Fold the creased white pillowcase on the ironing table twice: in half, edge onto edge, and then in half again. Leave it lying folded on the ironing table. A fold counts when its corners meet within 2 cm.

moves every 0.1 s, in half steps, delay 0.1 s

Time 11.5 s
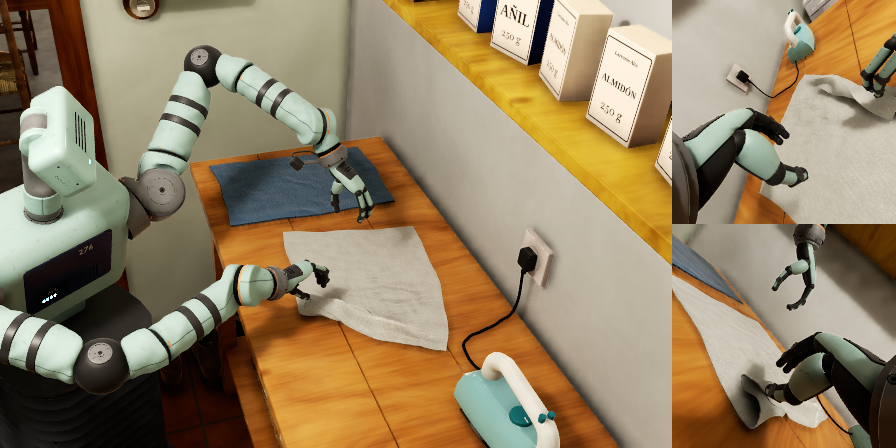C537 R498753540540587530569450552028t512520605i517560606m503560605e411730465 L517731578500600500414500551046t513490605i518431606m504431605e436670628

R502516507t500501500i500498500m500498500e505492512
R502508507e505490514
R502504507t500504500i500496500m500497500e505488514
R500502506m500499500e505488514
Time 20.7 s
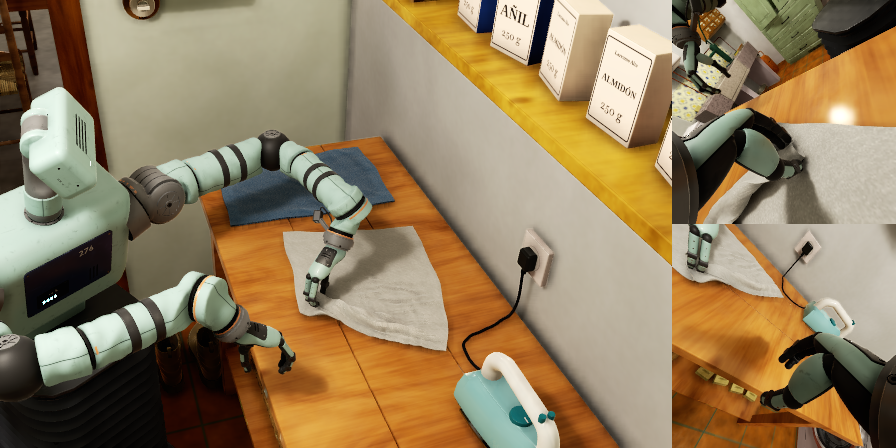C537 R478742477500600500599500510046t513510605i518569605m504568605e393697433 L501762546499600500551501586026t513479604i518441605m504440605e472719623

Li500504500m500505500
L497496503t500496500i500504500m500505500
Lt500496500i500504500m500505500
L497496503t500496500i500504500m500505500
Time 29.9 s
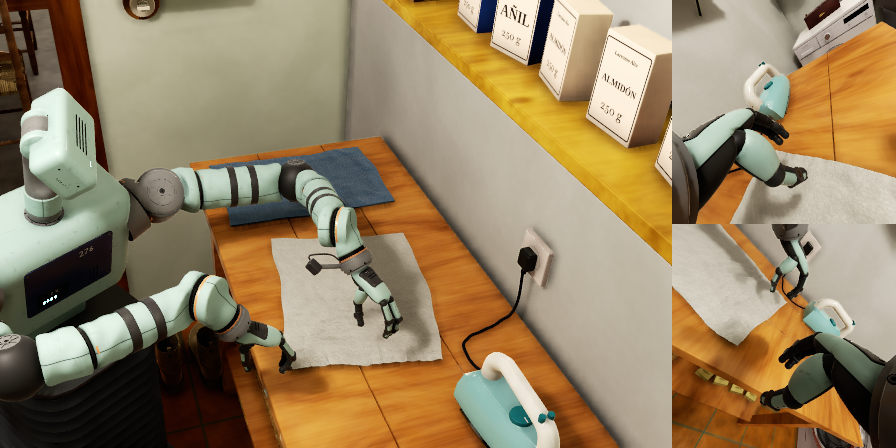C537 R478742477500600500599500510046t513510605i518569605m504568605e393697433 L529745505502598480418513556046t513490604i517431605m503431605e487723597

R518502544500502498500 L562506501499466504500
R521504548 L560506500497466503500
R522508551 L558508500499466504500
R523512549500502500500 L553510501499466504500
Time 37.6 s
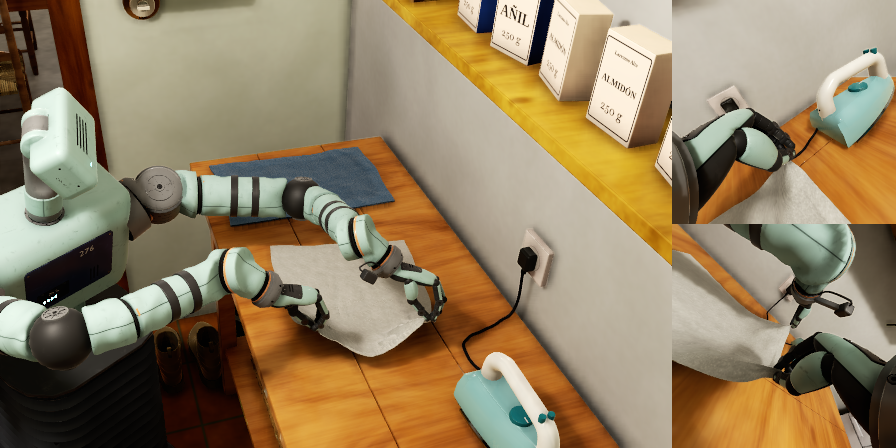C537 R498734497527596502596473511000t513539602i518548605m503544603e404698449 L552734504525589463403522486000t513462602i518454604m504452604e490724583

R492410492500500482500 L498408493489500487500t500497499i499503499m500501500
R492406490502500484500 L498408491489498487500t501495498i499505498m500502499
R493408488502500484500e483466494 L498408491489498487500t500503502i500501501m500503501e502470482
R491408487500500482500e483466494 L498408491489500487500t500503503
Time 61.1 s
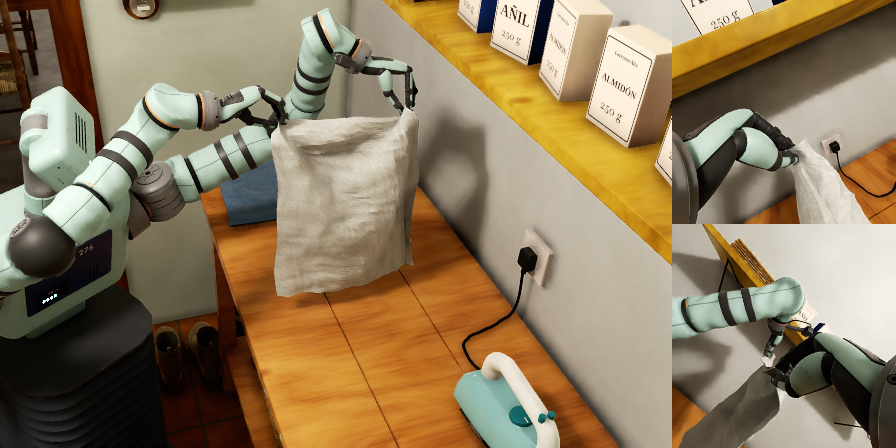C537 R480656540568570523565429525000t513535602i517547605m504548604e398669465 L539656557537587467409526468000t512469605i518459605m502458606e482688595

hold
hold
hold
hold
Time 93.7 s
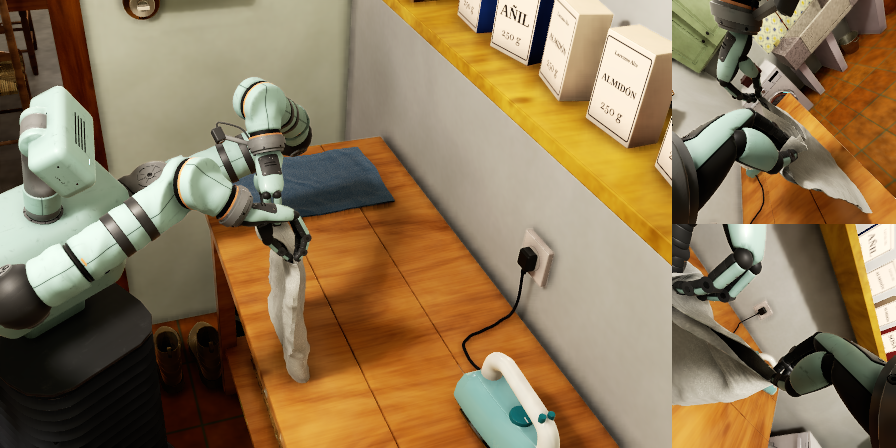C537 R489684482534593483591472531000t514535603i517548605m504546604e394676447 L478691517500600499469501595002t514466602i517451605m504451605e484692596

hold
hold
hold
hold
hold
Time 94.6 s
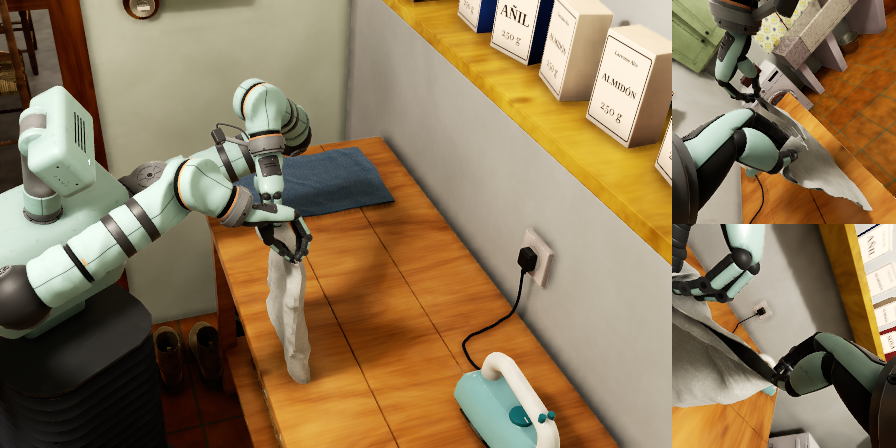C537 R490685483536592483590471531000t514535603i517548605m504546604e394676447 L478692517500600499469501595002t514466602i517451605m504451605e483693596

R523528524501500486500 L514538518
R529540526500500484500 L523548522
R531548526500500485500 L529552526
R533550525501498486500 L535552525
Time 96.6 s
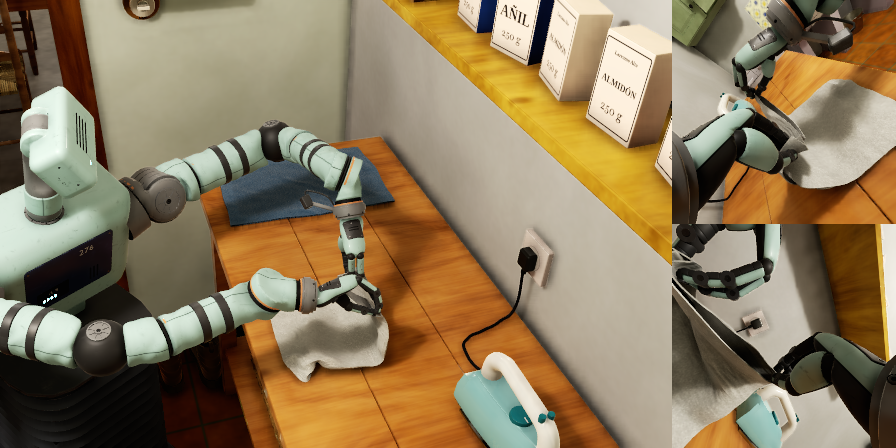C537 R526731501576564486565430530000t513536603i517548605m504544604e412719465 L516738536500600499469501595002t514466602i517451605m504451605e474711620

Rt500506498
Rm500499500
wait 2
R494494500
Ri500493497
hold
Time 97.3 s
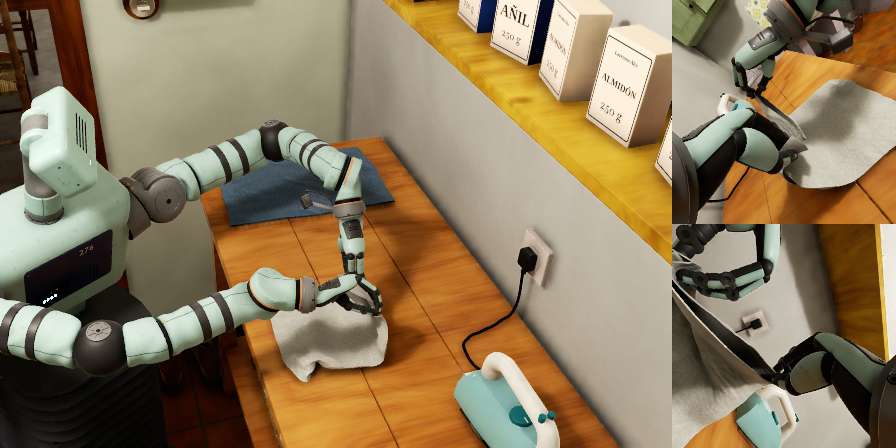C537 R526730501576564486565430530000t513535603i517548606m504544604e412719465 L516738536500600499469501595002t514466602i517451605m504451605e474711620

hold
R490486498500500502500e499484496 L490486500
R483474496499500504500i499493498e497472487 L481476495
R469456490499500506500e491464471 L467460492
R458440487500500506500e487456462 L457444489
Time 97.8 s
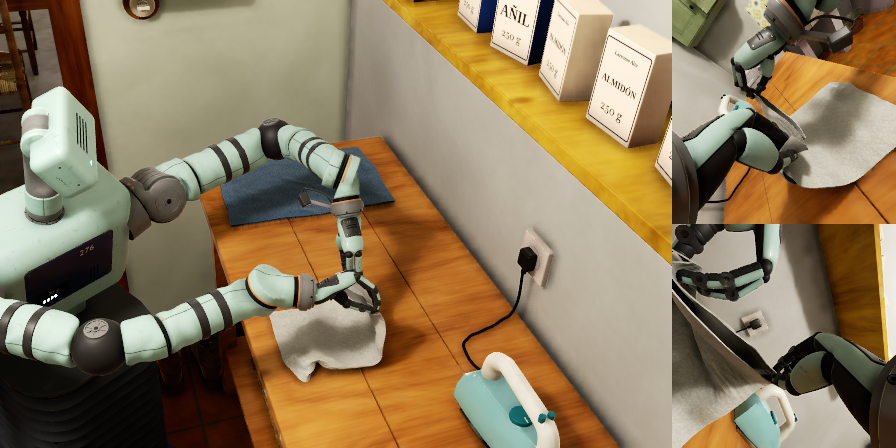C537 R525728501575565486566431531000t513536603i518548605m504544604e412716462 L515736535500600499469501595002t514466602i517451605m504451605e474709620

R449428483500500506500t501507497i499492497m500500499e482446456 L448434485
R445422482498500508500t501510497i499491497m500499499 L441428481
R441422481500500508500t502512496i499490496m500498499 L437428480
R439420481500500508500t502514494i500488495 L435428482
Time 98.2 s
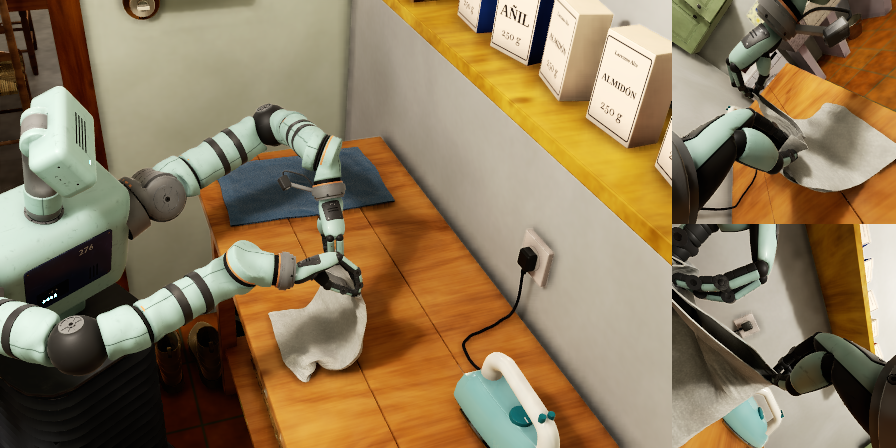C537 R514714497571569485569435531000t512535603i517547605m504544604e407705452 L504723531500600499469501595002t514466602i517451605m504451605e472699620

R437422480500500508500t502516493i500486494m500497499 L433430479
R435424480500500508500t502517492i499485494m500497499e461442466 L433430479
R434428477500500508500e456438469 L432434477
R432432477500500508500e454446468 L428438476500502500500
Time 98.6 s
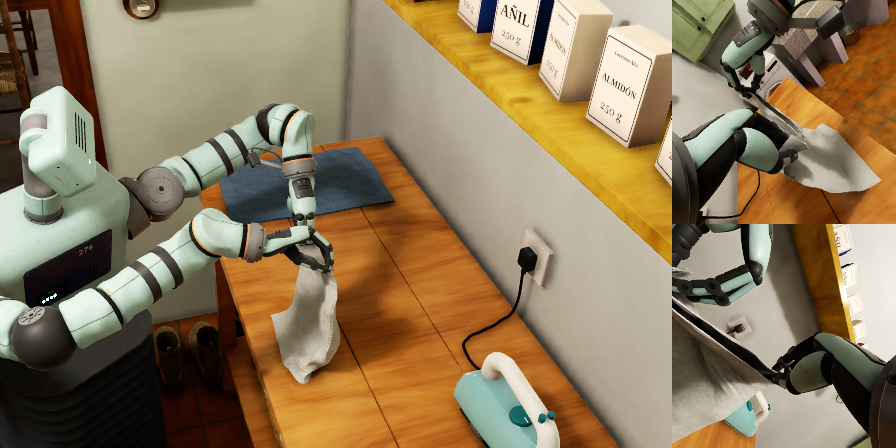C537 R501697493567573485573439531000t512537603i518547605m503542603e399692443 L490708527500600499468501595002t514466602i517451605m504451605e475697614

R432440477500500508500 L428446476
R434450477500500508500t505517493 L432456477
R441462481498502508500 L441466481
R451472484498502508500i501485494 L450476485
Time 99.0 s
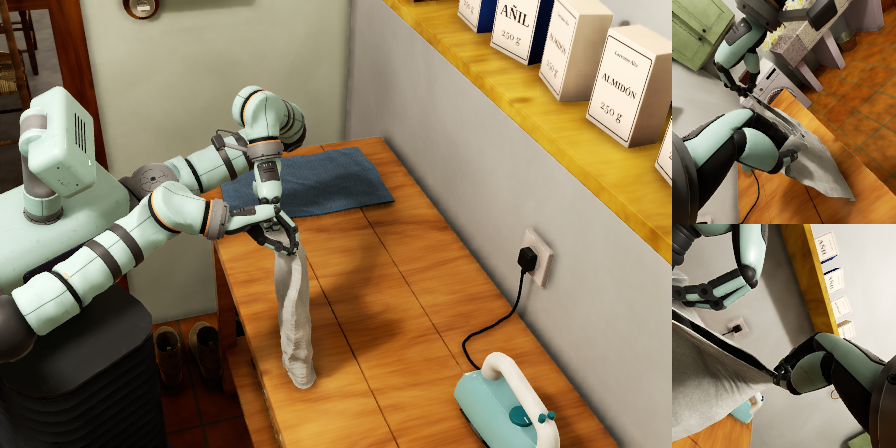C537 R486685488563576485576443531000t510536603i516547606m503542604e389681437 L475697522501600500469501595002t514466602i517451605m504451605e481694603

R466480489500500506500t505517492m501497498 L464484489
R477488492501500504500 L477490494
R489494495t503514494i498487495m500498499 L488494497
Rt502508497i498491497m499500500
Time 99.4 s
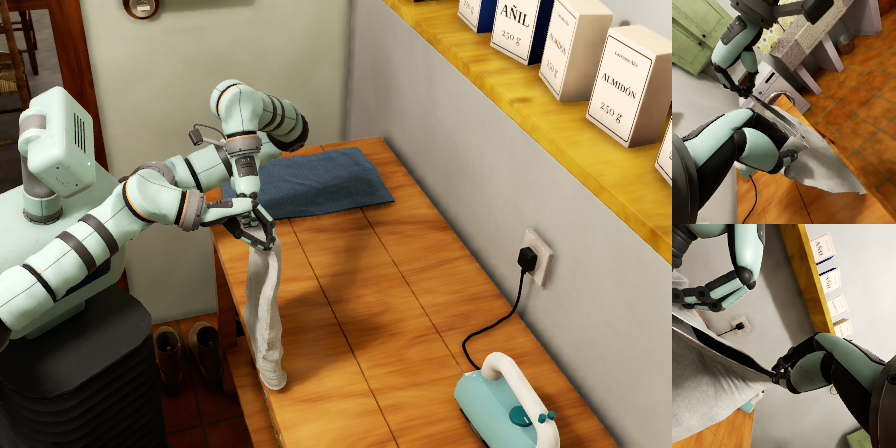C537 R478682486559579484579447531000t512537603i519546606m504542603e384678434 L467694519500600499469501595002t514466602i517451605m504451605e482691598

Rt502506498i498492497
hold
hold
hold
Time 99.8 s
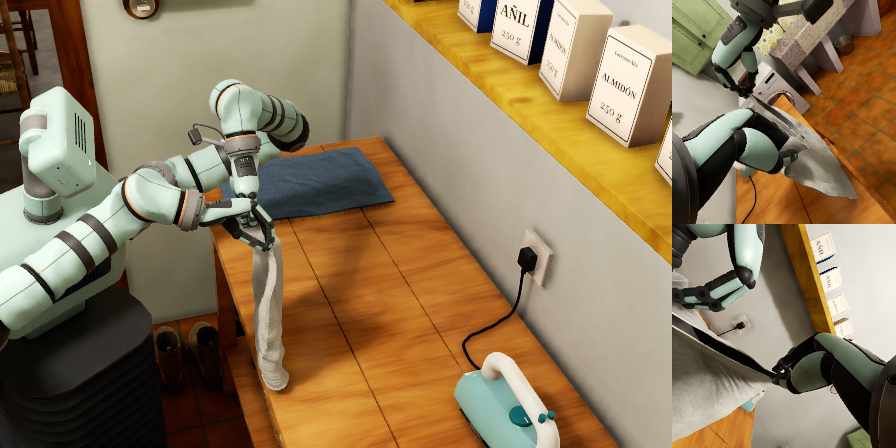C537 R478681486559579484579447531000t511536604i518546606m503543604e383678434 L467693519500600499469501595002t514466602i517451605m504451605e482691598

hold
hold
hold
hold
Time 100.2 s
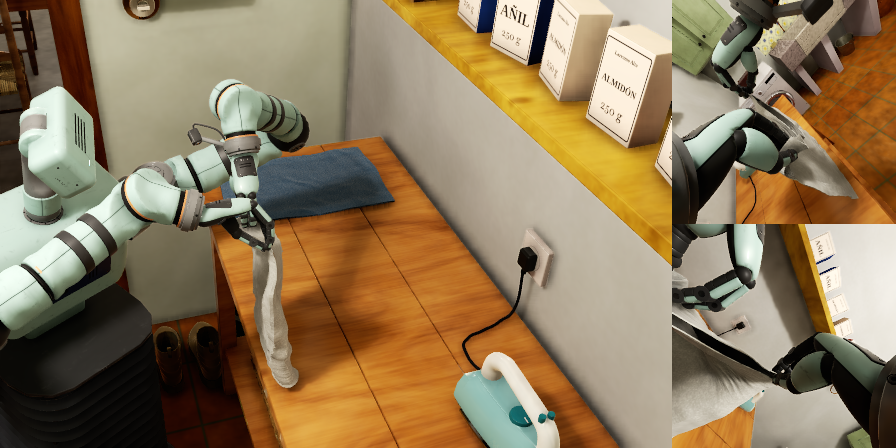C537 R478681486559579484579447531000t511537603i518547606m503543604e383678434 L467693519500600499469501595002t514466602i517451605m504451605e482691598

hold
hold
hold
hold
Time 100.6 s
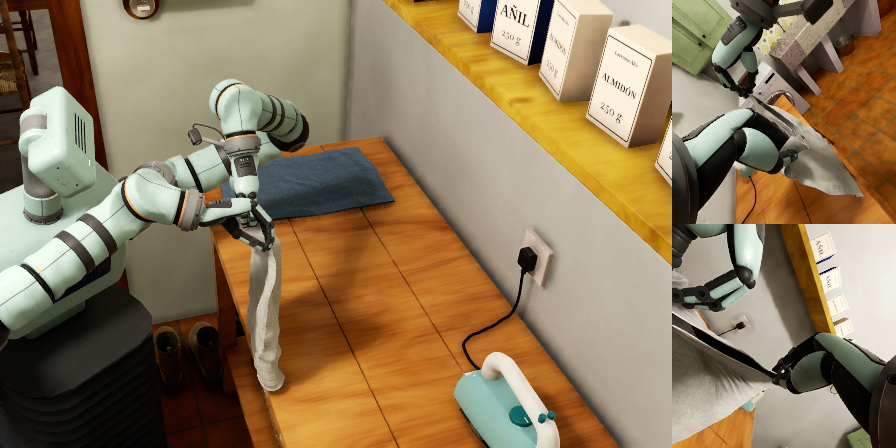C537 R478681486559579484579447531000t511537603i518547606m503543604e383678434 L467693519500600499469501595002t514466602i517451605m504451605e482691598

hold
hold
hold
hold
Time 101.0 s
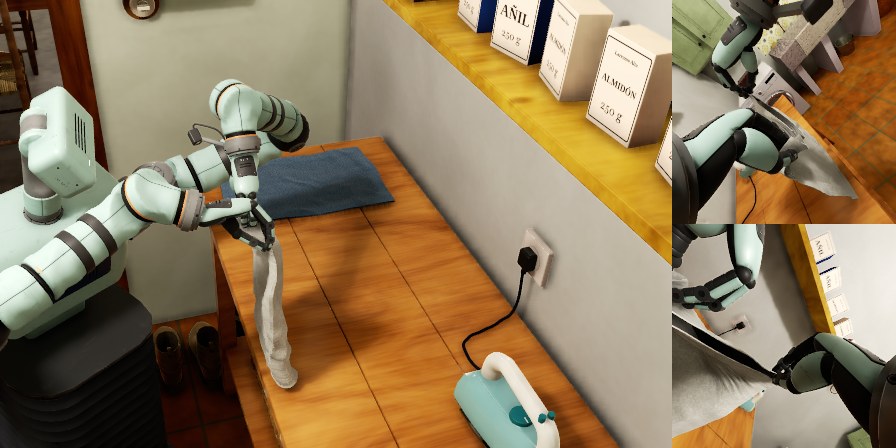C537 R478681486559579484579447531000t511537603i518547606m503543604e383678434 L467693519500600499469501595002t514466602i517451605m504451605e482691598

hold
hold
hold
hold
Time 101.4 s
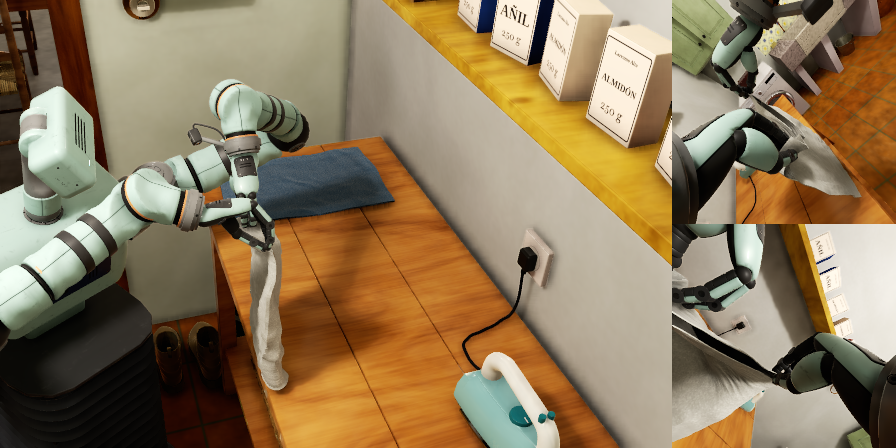C537 R478681486559579484579447531000t511537603i518547606m503543604e383678434 L467693519500600499469501595002t514466602i517451605m504451605e482691598

hold
hold
hold
hold
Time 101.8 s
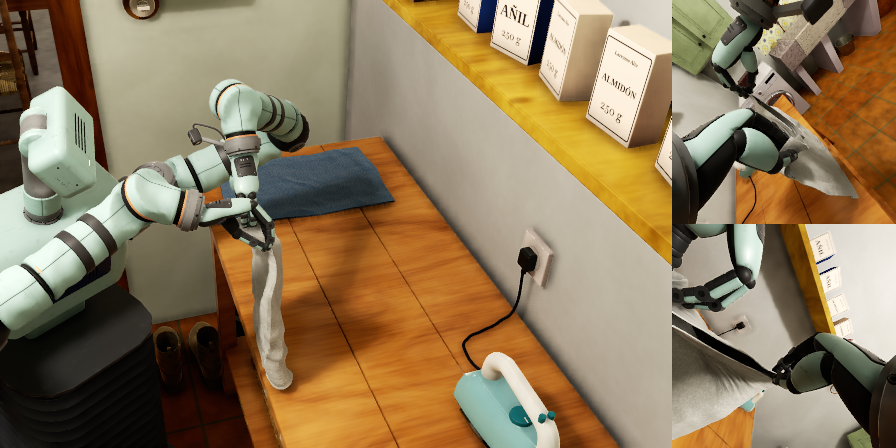C537 R478681486559579484579447531000t511537603i518547606m503543604e383678434 L467693519500600499469501595002t514466602i517451605m504451605e482691598

hold
hold
hold
hold
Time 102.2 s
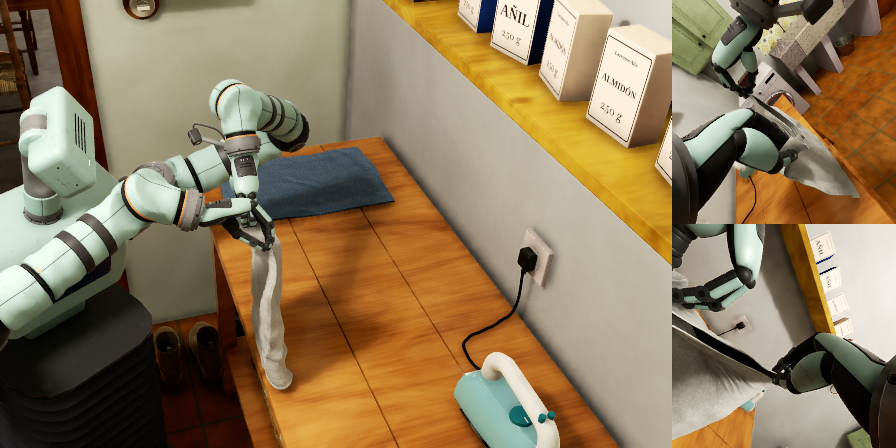C537 R478681486559579484579447531000t511537603i518547606m503543604e383678434 L467693519500600499469501595002t514466602i517451605m504451605e482691598

hold
hold
R500502500 L500504502
R505508503500500498500 L503512503
R517516506501500496500 L515520506
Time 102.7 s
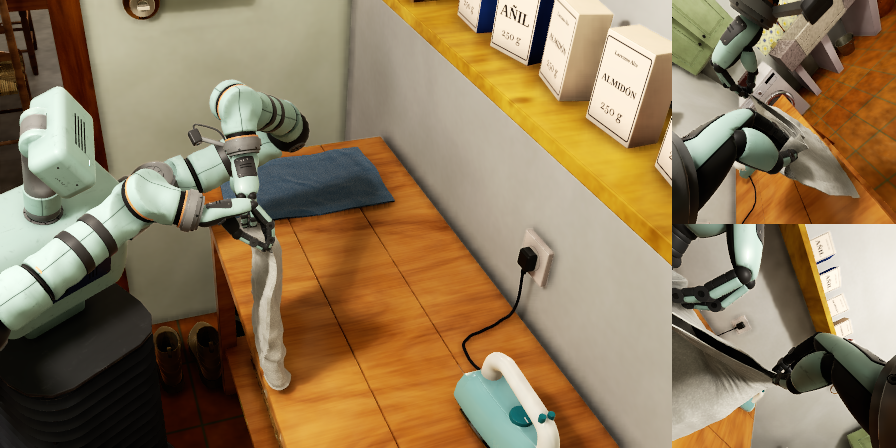C537 R478682486559579484579447531000t511537603i518547606m503543604e384678434 L467694519500600499469501595002t514466602i517451605m504451605e482691599

R529522509500500494500t503508497m501499500 L526524511
R540524514500500494500t503507498 L537526516
R547524518500500494500t503508497 L545526517
R549524518500500494500t503510496i499490496m500498499 L551526519
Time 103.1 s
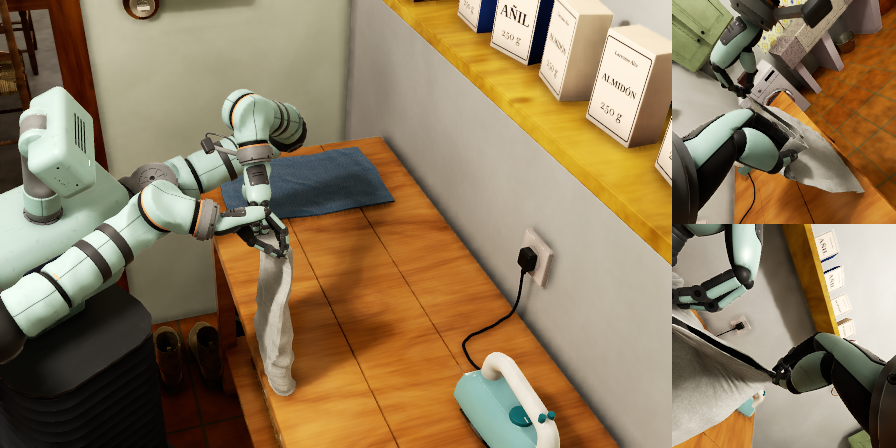C537 R485687488562577485577444531000t511537604i518547606m504543604e389682436 L473700521500600499469501595002t514465602i517450605m504451605e481695604

R549524516501500494500t503512495i499489495 L553524519e489516526
R549524516501500494500t503514494i499487495m500497498 L555522520e490516524
R551526517500500492500t504516493i499486494m500496498 L554524522e488512524
R549528516500500492500t504517492i499485493 L552526521e489510520
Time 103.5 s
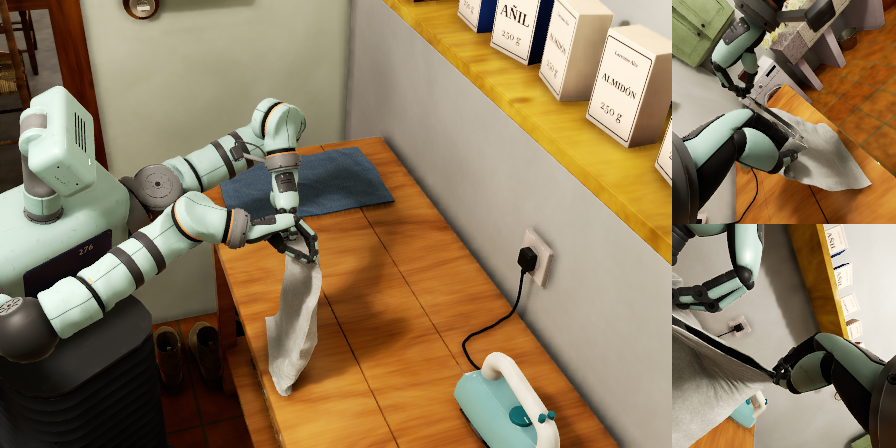C537 R497693492564575485575442531000t511537603i517547606m503542604e397688442 L486705525500600499469501595002t514465602i517450605m504451605e477698612

R547530518500500494500 L553528519
R545534517500500494500 L551532519
R544536515500498492500 L547534520
R540540514 L545540519
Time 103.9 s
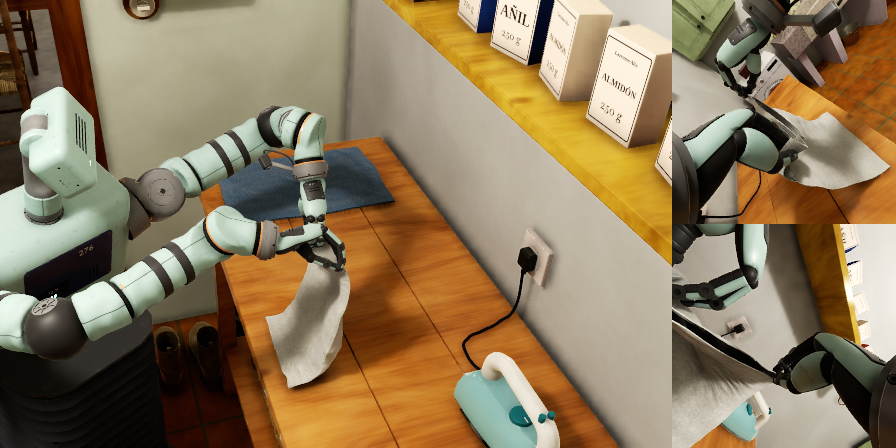C537 R509701496568572485572438531000t511537603i517547606m503542604e404695450 L498712529500600499469501595002t514465602i517451605m504451605e474699616

R536544513501500494500 L541544516
R532546512502500492500t504514494i500486495m501497499e520538534 L535546515
R528550511500500492500t503508497i500490497m501499500 L532550514
R522550510500500494500t503506498i500492497m501500500 L526550513
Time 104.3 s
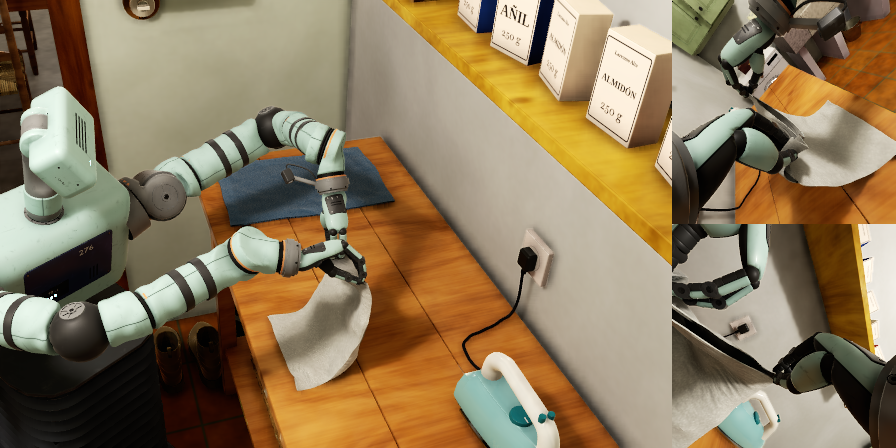C537 R518711499571569486569435531000t511537603i517547606m503542604e409703457 L508723533500600499469501595002t514465602i517451605m504451605e473701619

R517548506501500494500t502507498i499492497 L520550509
R513542505500500494500 L515542508
R507536504500500494500 L509534506e506536500
R501522502 L503524503e507526496
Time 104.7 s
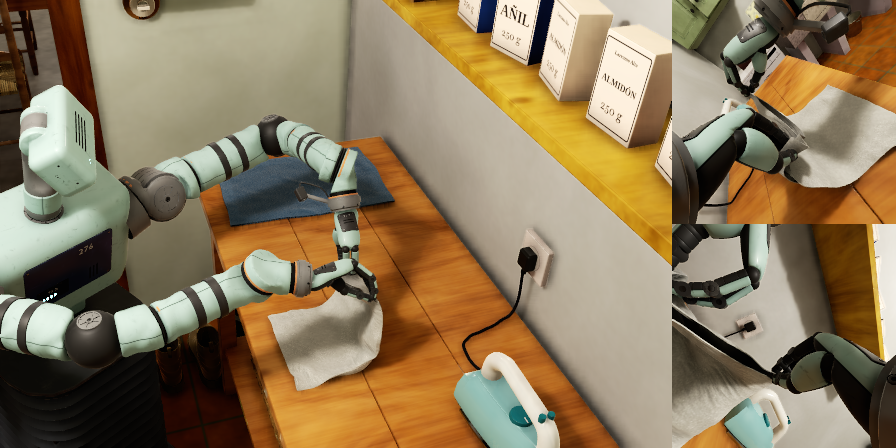C537 R524722501574566486566432531000t512537604i519546606m504543605e412713462 L514734535500600499469501595002t514465602i517451605m504451605e474707620

R500512500501500496500 L500514502e505512495
Le502510499
hold
hold
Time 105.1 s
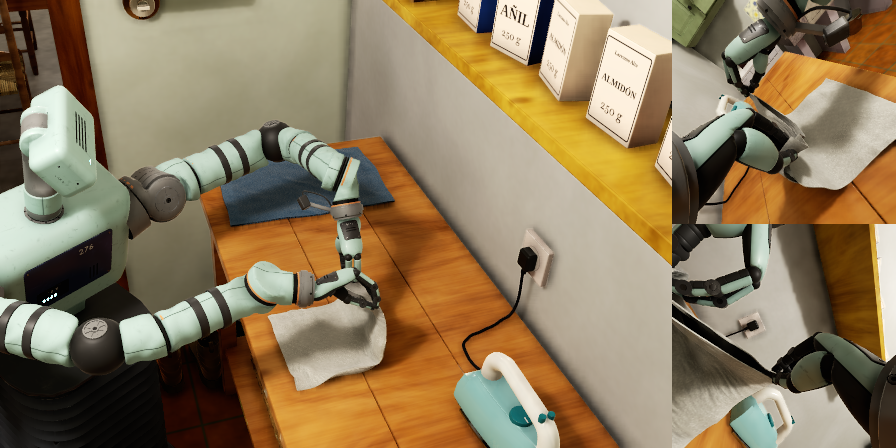C537 R525727501576564486564430531000t512537604i519546606m504543605e412717463 L515738535500600499469501595002t514465602i517451605m504451605e474711620

hold
R496498499
R494498499
R486498497500500502500 L490496500
R475500492499500504500 L481496495
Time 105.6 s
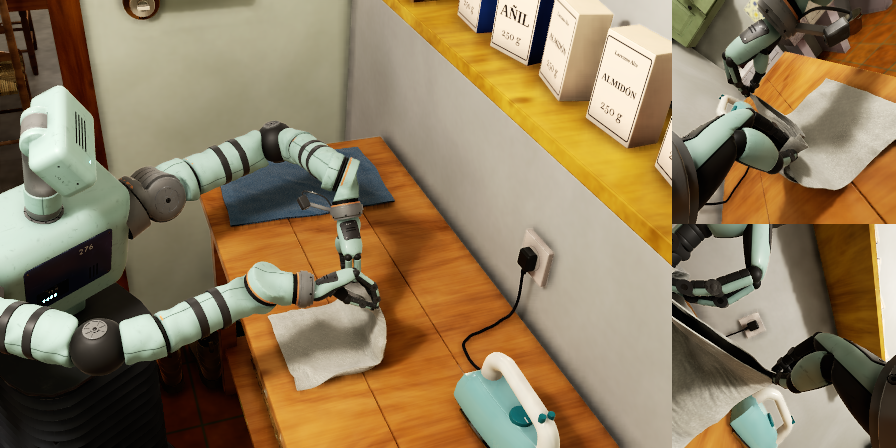C537 R525727501576564486564430531000t512537604i519546606m504543605e412717463 L515738535500600499469501595002t514465602i517451605m504451605e474711620

R462506486500500506500 L467498492
R451514482500500508500t502508497m499498499e483502452 L458500487
R443524480500500508500t502510496i498490496e478506447 L452504486
R444532478500500510500t503512495i498488495m500497498e475516451 L450506485
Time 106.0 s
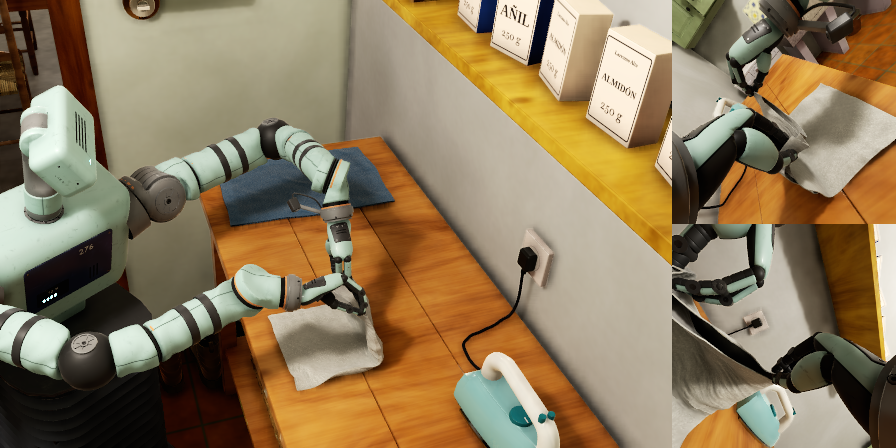C537 R517729499573567486567433531000t512537604i519546606m504543605e409718454 L509739533500600499469501595002t514465602i517451605m504451605e473709621

R446538478500500510500t503514494i498487495m501496498e476522457 L450510487
R447542481500500508500t504516493i499486494e475524461 L450514487
R451544482500500508500t504518492i499484493m500495498 L452520486
R455546483500500510500m500496498 L456522487
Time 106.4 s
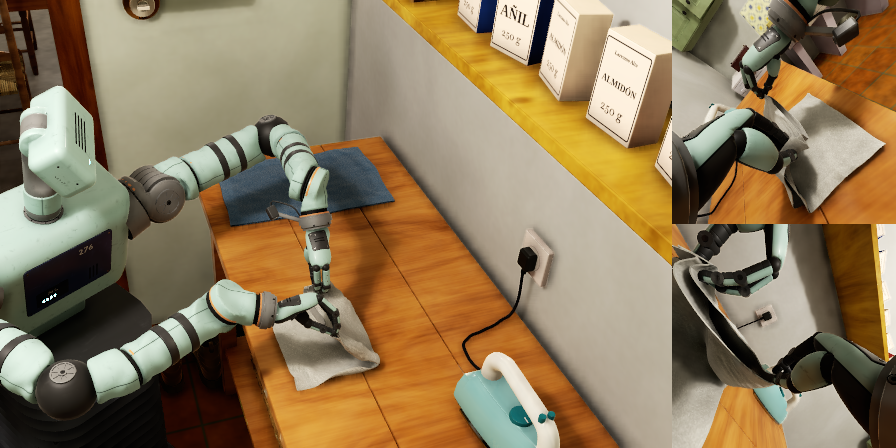C537 R506738494569571485572438531000t511537604i518547606m504542604e403722444 L499742529500600499469501595002t514465602i517451605m504451605e472708622

R461546484500500510500 L459520490
R466542487500502508500 L463520491
R471536491500502508500t503514494i497488495 L469518492
R480528491498500508500t502508497i497492497m500499499 L475514494
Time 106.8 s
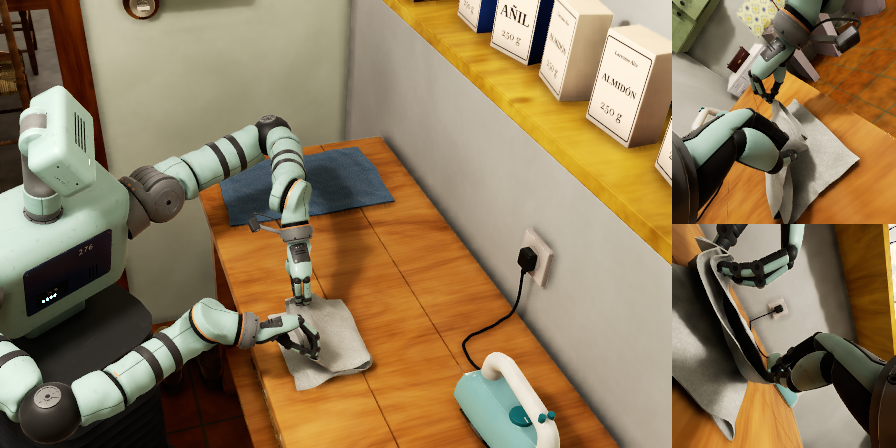C537 R497749490563576485576443531000t512538603i520545605m504542604e398728438 L490747526500600499469501595002t514465602i517451605m504451605e472708622

R485518494498500508500t502506498i498493498m500499500 L482508498
R490510498500500506500 L490504500
R494502499i499492497e502492499 L494500500
hold
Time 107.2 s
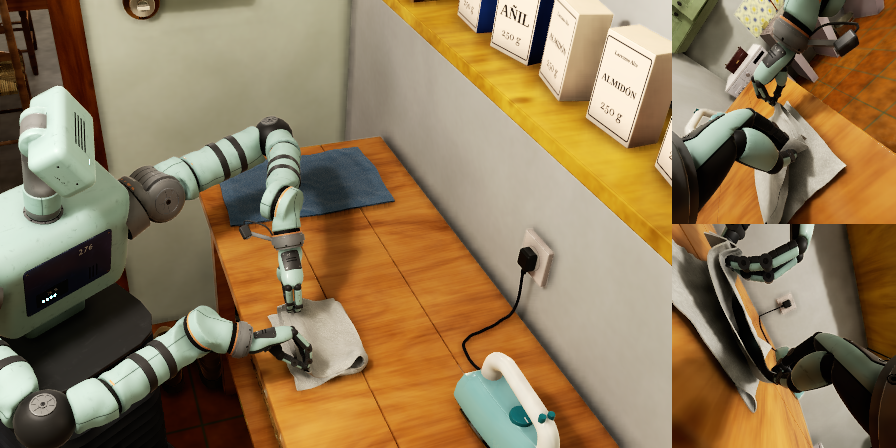C537 R494754489559579484579447531000t511537604i518545606m504543605e396729436 L487750525500600499469501595002t514465602i517451605m504451605e473709621

Rt503508497
hold
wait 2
L497496503
hold
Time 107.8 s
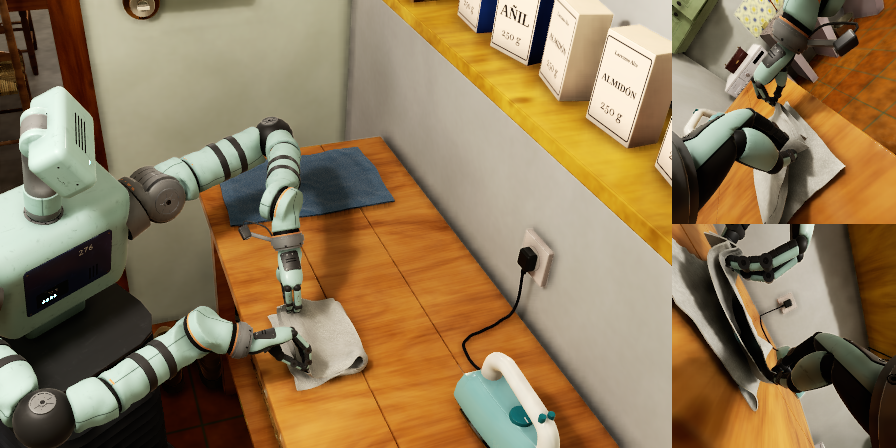C537 R494754489559579485579447531000t511537604i518545606m504543605e396728436 L486750525500600499469501595002t514465602i517451605m504451605e473709621

L497498503
hold
hold
L498494501
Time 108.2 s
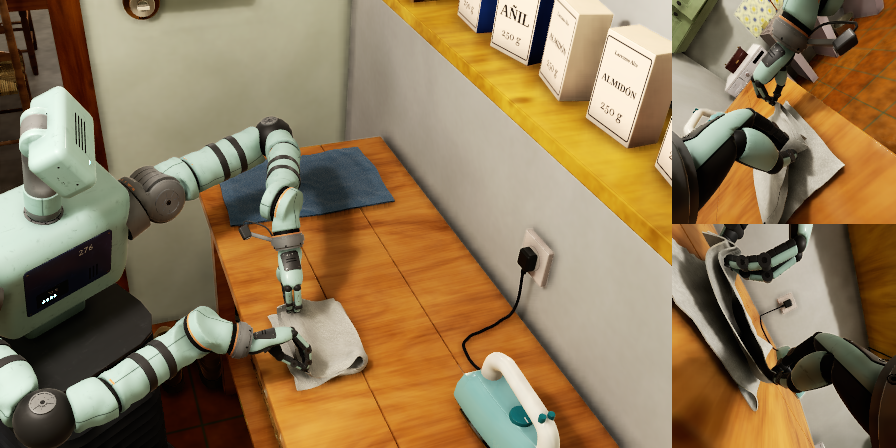C537 R494754489559579485579447531000t511537604i518545606m504543605e396728436 L486750526500600499469501595002t514465602i517451605m504451605e473709621

R502490500 L503490503497498505500
R507478504 L509482506493496513500
R515462508 L516468510487496519500
R520446509 L522454512484494525500
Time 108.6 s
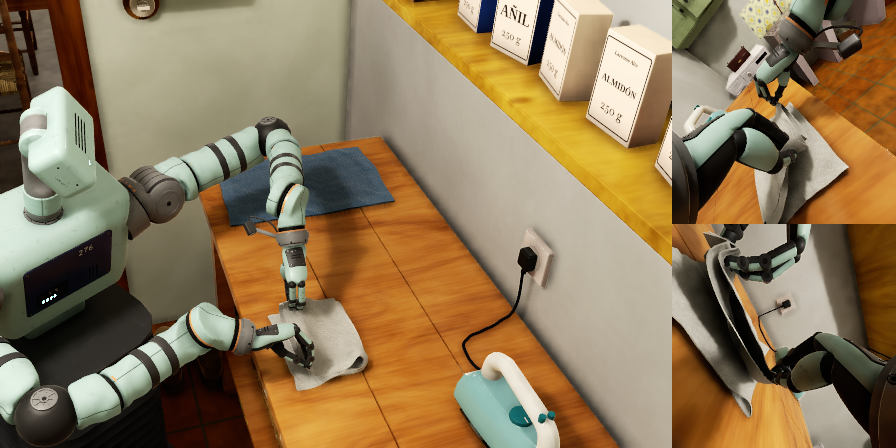C537 R495751490559579485579447531000t511537604i518545606m504543605e397727437 L488748526493600495467502595002t514465602i517451605m504451605e472710622

R522432510 L522440512481494526500
R520420509e518438519 L516430510481494526500
R515408508 L510424509483494527500
R507404506 L503420505483494527500
